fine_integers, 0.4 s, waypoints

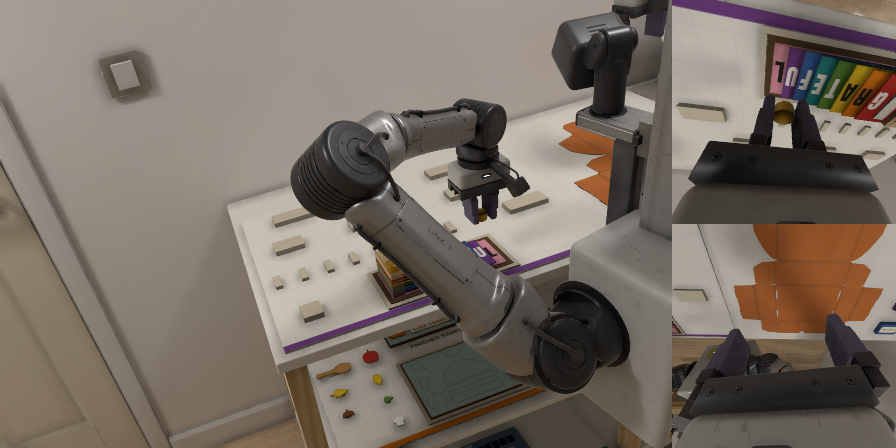R 402 -372 273, 0 0 -100, 0 -100 0, 94. L 328 101 100, 0 0 -100, 22 98 0, 24. Base. Camera -381 684 684, 78 -33 -53, -48 -86 -16
40204,-37210,27277,-31415,-7,-1,9400,32763,10116,9976,3509,31207,-51,2391,0,0,0

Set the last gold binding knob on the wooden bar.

40215,-37216,27280,-31418,-4,4,9400,34611,16477,10507,-4740,31063,5,1604,6,44,1
